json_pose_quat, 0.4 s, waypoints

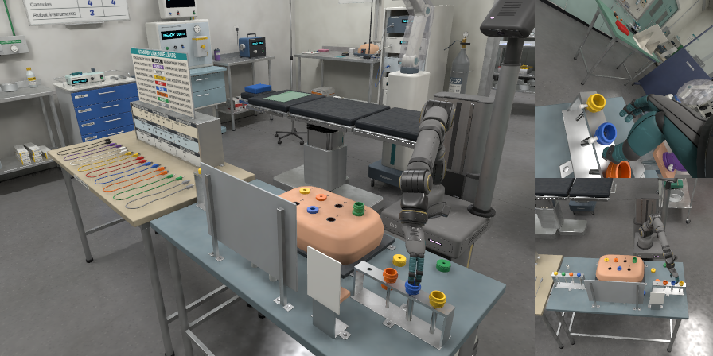R 548 227 155, -1 0 -100, 86 50 -1, 54, tips 12 6 105, 20 73 105, 5 72 105. Base. Camera 1308 581 757, -60 -69 -40, -74 67 -4
{"arm": {"position": [0.548, 0.227, 0.155], "rotation": [0.002, -0.499, -0.867, 0.004], "gripper": 0.054, "thumb": [0.012, 0.006, 0.105], "index": [0.020, 0.073, 0.105], "middle": [0.005, 0.072, 0.105]}, "base": [0.000, 0.000, 0.000]}

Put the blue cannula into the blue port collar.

{"arm": {"position": [0.552, 0.232, 0.142], "rotation": [-0.002, -0.493, -0.870, -0.003], "thumb": [0.013, 0.006, 0.105]}, "base": [0.000, 0.001, 0.000]}
